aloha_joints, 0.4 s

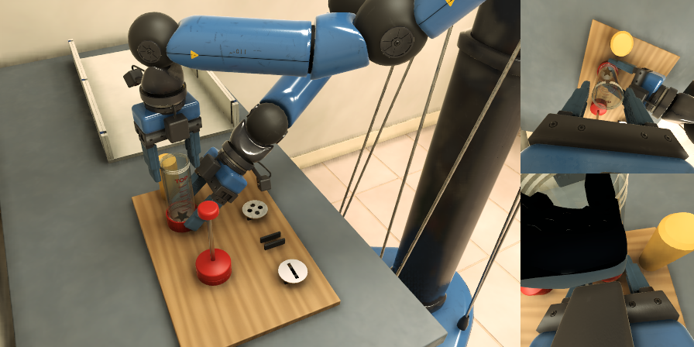R joints -25 0 73 -38 -32 52, 545 -82 34, 76 -1 -65, -2 -100 0, 59. L joints -32 36 56 0 -91 127, 555 -82 150, 0 0 -100, -100 -8 0, 61. Torso joints 831. Base. Camera 715 517 642, -37 -67 -65, -88 48 1
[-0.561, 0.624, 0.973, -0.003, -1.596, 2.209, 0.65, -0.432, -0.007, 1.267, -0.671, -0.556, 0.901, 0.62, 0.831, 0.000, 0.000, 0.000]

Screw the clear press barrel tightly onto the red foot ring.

[-0.561, 0.625, 0.970, -0.003, -1.594, 2.203, 0.44, -0.432, -0.007, 1.268, -0.665, -0.557, 0.897, 0.51, 0.831, 0.000, 0.000, 0.000]
